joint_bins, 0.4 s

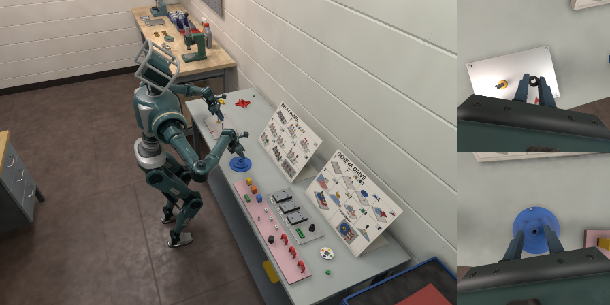R joints 40 77 -46 128 -115 72 36, 416 -303 78, 40 9 -91, 23 -97 0, 42. L joints 58 28 -61 122 -130 100 51, 428 50 106, 39 -18 -91, -43 -90 -1, 19. Torso joints 392. Base. Camera -117 -1519 1270, 26 70 -66, 93 -36 -1

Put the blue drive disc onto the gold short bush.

128 128 128 128 128 128 128 97 126 129 127 128 126 126 128 0 128 128 128 128
